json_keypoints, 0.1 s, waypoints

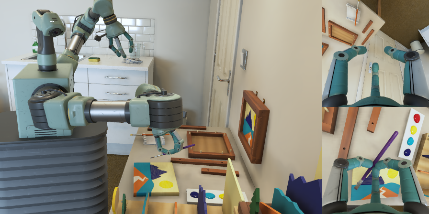R 471 -170 91, 42 -23 -88, -49 -87 -1, 4, tips 0 -15 132, 7 4 131, -6 4 132. L 333 280 392, 40 8 -91, -70 67 -24, 47, tips 0 32 147, 27 -16 146, -27 -16 146. Base. Camera 166 -1123 593, 23 92 -31, 97 -23 4
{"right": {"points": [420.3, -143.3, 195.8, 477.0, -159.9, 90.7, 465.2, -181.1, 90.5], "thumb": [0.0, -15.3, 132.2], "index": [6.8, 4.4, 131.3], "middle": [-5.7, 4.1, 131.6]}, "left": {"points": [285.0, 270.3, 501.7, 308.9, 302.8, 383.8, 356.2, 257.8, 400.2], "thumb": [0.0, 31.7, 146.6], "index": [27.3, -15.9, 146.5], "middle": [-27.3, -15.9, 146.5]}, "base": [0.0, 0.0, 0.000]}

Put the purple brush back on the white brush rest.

{"right": {"points": [427.6, -61.2, 211.8, 467.9, -59.7, 98.4, 461.3, -78.5, 97.5], "thumb": [0.0, -12.0, 129.7], "index": [3.3, 1.6, 128.9], "middle": [-2.6, 1.5, 128.9]}, "left": {"points": [285.6, 271.4, 501.7, 309.1, 302.8, 383.5, 356.5, 258.2, 400.1], "thumb": [0.0, 32.7, 146.1], "index": [27.2, -16.2, 147.0], "middle": [-27.3, -16.2, 147.0]}, "base": [0.3, 0.5, 0.000]}
